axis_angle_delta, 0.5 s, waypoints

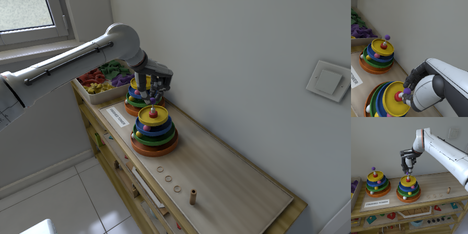R 666 180 231, 0 0 -100, 94 33 0, 17, tips 22 47 176, 35 83 178, 9 87 178, -14 61 80, -31 59 72. Base. Camera 315 -412 663, 50 62 -61, 79 -61 2

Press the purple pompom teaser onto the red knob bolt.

position: 0.0 0.0 1.5; rotation: -0.64 0.76 0.07 0.2; gripper: 4.4; thumb: 0.0 -1.4 0.0; index: -0.1 1.7 0.0; middle: 0.0 1.5 0.0; ring: 0.0 -0.3 0.9; little: 0.1 -0.2 0.5
base: 0.0 0.0 0.0
